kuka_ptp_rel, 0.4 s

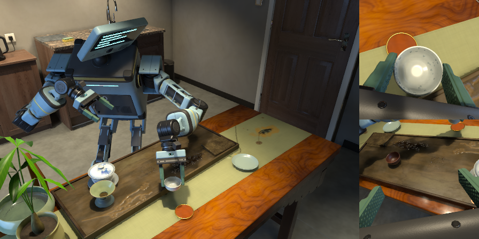R joints 97 17 -49 122 -113 72 16, 439 86 223, 21 83 -51, 97 -26 -3, 110. L joints 97 51 -53 83 -132 71 38, 707 418 76, 62 13 -77, 20 -98 0, 64. Torso joints 308. Camera 1523 504 799, -87 -6 -48, -7 100 0

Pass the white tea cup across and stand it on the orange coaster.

R: PTP_REL {A1 0.01, A2 0.01, A3 0.01, A4 0.06, A5 -0.01, A6 0.02, A7 0.05}
L: PTP_REL {A1 1.94, A2 -5.03, A3 0.01, A4 -17.01, A5 1.77, A6 -7.48, A7 -10.53}
L: GRIP(54.0)
